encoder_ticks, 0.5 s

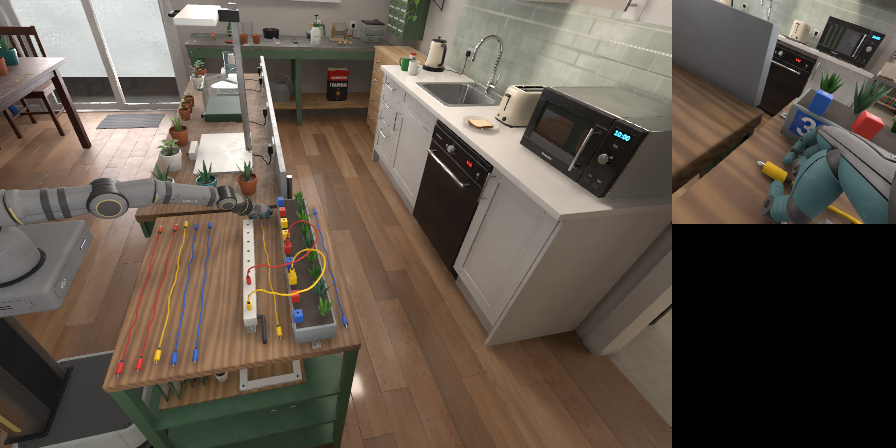R joints -16 88 6 26 13 26 11, 698 260 805, -2 41 -91, 100 3 0, 12, tips 14 22 90, 14 57 92, 5 36 63. Torso joints 564. Base. Camera 696 -763 1595, 22 75 -63, 97 -24 6
1866,3045,2112,2339,2194,2340,2171,12,14,22,90,14,57,92,5,36,63,564,0,0,2048

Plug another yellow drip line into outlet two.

1864,3063,2111,2318,2194,2341,2172,9,15,25,90,15,53,92,5,36,62,564,0,0,2048
